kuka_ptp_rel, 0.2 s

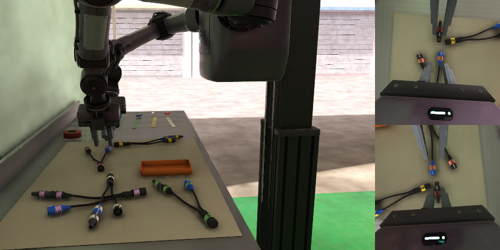R joints 85 66 -107 114 -53 6 48, 415 -183 861, 2 42 -91, 100 -4 1, 15. L joints 98 15 -121 101 -34 5 -96, 418 -84 864, -2 -44 -90, -100 4 0, 29. Torso joints 731. Base. Camera 295 952 1136, -12 -97 -22, -99 12 0

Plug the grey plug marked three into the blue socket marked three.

R: PTP_REL {A1 -0.38, A2 0.14, A3 0.02, A4 1.12, A5 0.81, A6 -1.55, A7 0.48}
R: GRIP(0.0)
L: PTP_REL {A1 -0.54, A2 -0.90, A3 0.26, A4 -0.01, A5 0.43, A6 -0.92, A7 0.01}
